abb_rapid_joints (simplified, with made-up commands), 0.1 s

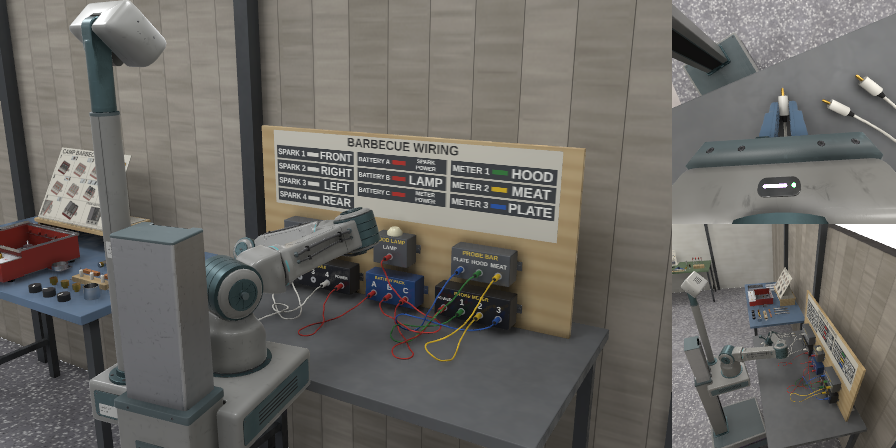R joints 27 82 74 116 -61 62 -77, 368 242 18, -42 22 -88, 45 89 1, 14. Torso joints 552. Camera -1039 -737 773, 88 40 -27, 41 -91 -2
MoveAbsJ [27.1,82.3,73.7,116.4,-61.5,61.7,-76.7], v10, fine, tool0;
g_MoveTo 14.1;
Set_torso [552.4];

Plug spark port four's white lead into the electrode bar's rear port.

g_MoveTo 0.0;
